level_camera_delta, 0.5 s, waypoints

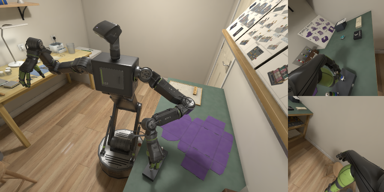R -647 494 760, 0 100 0, -23 0 -97, 96, tips 15 -12 123, 21 106 124, 4 106 125, -13 107 122, -28 104 102. L 86 738 377, -1 100 -6, -40 5 91, 3, tips 15 -37 124, 24 -54 125, 6 -56 125, -10 -43 57, -22 -41 51. Base. Camera 835, 4 60 80, 100 -6 0

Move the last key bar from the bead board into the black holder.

R500500500t500500500 L506510505505500499497t500494498i499503499m500505498r500500500l500500500 B500500500
